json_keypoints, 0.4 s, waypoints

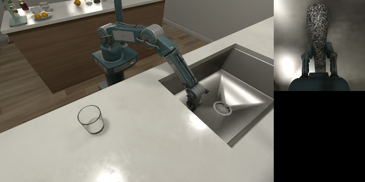R 671 173 699, 4 30 -95, 99 -14 0, 27. Base. Camera 817 -407 1399, -52 42 -74, 64 76 -2
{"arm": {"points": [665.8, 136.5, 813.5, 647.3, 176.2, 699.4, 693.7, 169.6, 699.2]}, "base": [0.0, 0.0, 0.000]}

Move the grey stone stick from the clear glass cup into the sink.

{"arm": {"points": [665.8, 137.2, 813.7, 637.9, 177.8, 699.4, 703.1, 168.5, 699.2]}, "base": [0.2, 0.1, 0.000]}
